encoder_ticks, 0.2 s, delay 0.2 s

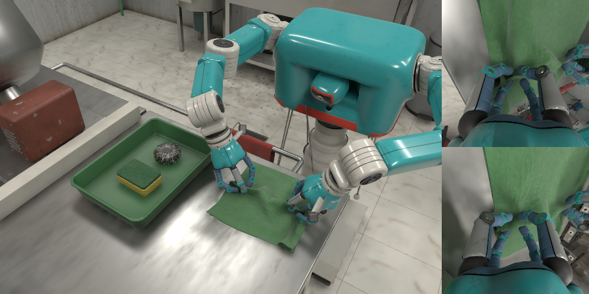R joints 104 23 -76 34 120 -81 -16, 634 -29 17, -2 46 -89, 67 66 32, 21, tips 0 -16 122, 16 0 123, 0 18 123, -17 0 123. L joints 97 41 -70 57 -66 79 -6, 624 116 17, 3 -45 -89, 74 -59 33, 16, tips 0 15 123, 14 0 122, 0 -15 122, -21 0 123. Torso joints 266. Camera 1172 270 672, -63 -42 -65, -55 83 0
3227,2309,1186,2432,3408,1124,1862,21,0,-16,122,16,0,123,0,18,123,-17,0,123,3149,2515,1247,2698,1292,2943,1977,16,0,15,123,14,0,122,0,-15,122,-21,0,123,266

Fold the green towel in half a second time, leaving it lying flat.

3223,2314,1187,2436,3407,1125,1859,8,0,-9,123,8,0,124,0,11,123,-9,0,123,3144,2520,1247,2700,1292,2941,1973,4,0,7,123,9,0,123,0,-9,123,-13,0,123,265
